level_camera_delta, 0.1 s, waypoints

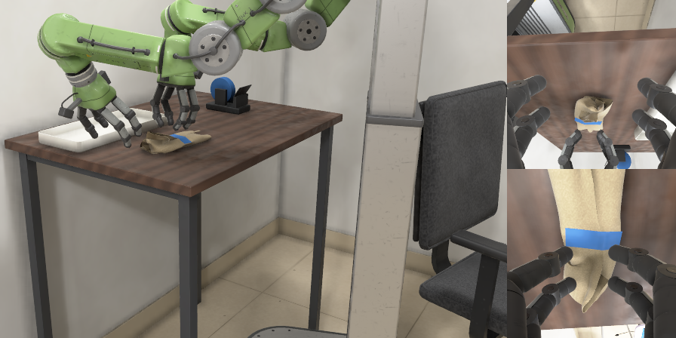R -188 378 1445, -7 99 -10, 81 0 -58, 34, tips 18 -25 146, 18 25 146, -18 25 147, -18 -25 147. L -299 364 1292, 29 87 40, -81 0 58, 90, tips 18 53 147, 18 -53 147, -18 -53 147, -18 53 146. Base. Camera 441, 1 32 95, 100 -3 0

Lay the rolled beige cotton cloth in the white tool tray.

R502500502502499499551t500475500i500526500m500525500r500474500 L500500500500500500499t500500500i500500500m500500500r500499501 B500500500
